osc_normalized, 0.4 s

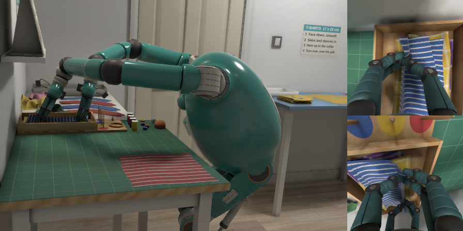R 578 68 50, 21 24 -95, -32 93 17, 0, tips 0 -10 143, 12 3 142, -12 -1 146. L 726 103 51, 38 30 -88, 31 -93 -18, 0, tips 0 0 144, 12 -10 147, -12 -14 144. Base. Camera 215 1538 412, -1 -98 -22, -100 0 6

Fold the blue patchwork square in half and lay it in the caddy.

[0.000, 0.000, 0.000, 0.000, 0.000, 0.000, 1.00, 0.000, 0.000, 0.000, 0.000, 0.000, 0.000, 0.000, 0.000, 0.000, 0.000, -0.014, 0.000, -0.043, 0.054, -0.130, 1.00, 0.000, 0.000, 0.000, 0.000, 0.000, 0.000, 0.000, 0.000, 0.000, 0.000, 0.000, 0.000]
